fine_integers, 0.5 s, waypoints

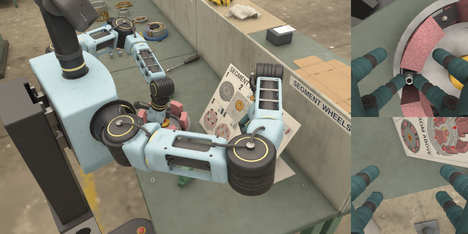R 469 -282 251, 0 0 -100, 87 -50 0, 69, tips 19 -42 131, 19 43 131, -19 42 131, -19 -43 131. L 282 81 107, -18 18 -97, 70 72 0, 52, tips 19 34 131, 19 -34 131, -19 -11 131, -19 11 131. Base. Camera -76 -716 919, 38 65 -65, 83 -55 -7
46872,-28169,25074,27129,15761,19,6907,1862,-4233,13115,1857,4295,13097,-1857,4240,13143,-1857,-4279,13088,28208,8099,10706,-10862,-26852,-1464,5154,1864,3385,13075,1857,-3389,13136,-1857,-1134,13092,-1857,1109,13098,0,0,0

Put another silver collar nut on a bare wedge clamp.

46881,-28135,25097,27125,15759,1,6871,1862,-4279,13117,1857,4271,13099,-1857,4311,13122,-1857,-4257,13092,28190,8118,9609,-10866,-26865,-1462,5160,1864,3390,13071,1857,-3425,13139,-1857,-601,12881,-1857,579,12886,5,3,1
